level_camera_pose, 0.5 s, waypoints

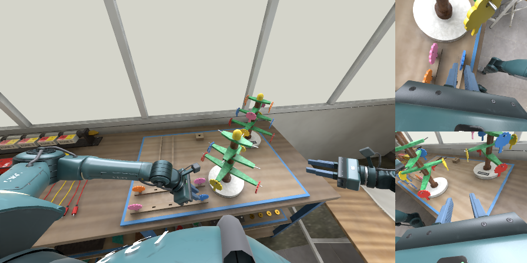R 452 442 316, -69 43 58, 65 0 76, 40. L -7 535 246, 50 86 8, 15 1 -99, 16. Base. Camera 617, 0 64 77, 100 0 0
R613611329431543558565500576040 L498634312550586508515501401016 B500500500

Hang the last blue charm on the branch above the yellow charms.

L498640311550586507514500401016
